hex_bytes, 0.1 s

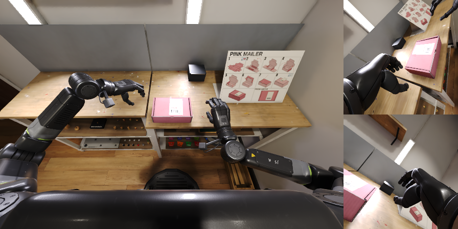R 177 442 337, -10 56 82, -7 -83 56, 39, tips 15 20 124, 21 74 125, 4 74 125, -12 75 122, -27 77 109. L -171 425 382, 17 97 16, -70 24 -67, 50, tips 15 -14 125, 21 -79 125, 4 -80 125, -12 -80 122, -27 -82 109. Base. Head 0 54. Camera 586, 0 83 56, 100 0 0

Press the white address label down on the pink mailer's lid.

7F48077FE80080080096D8008008008008008008008008008008008008008008007F18027FB8008008007B1800800800800800800800800800800800800800800800800800800800800
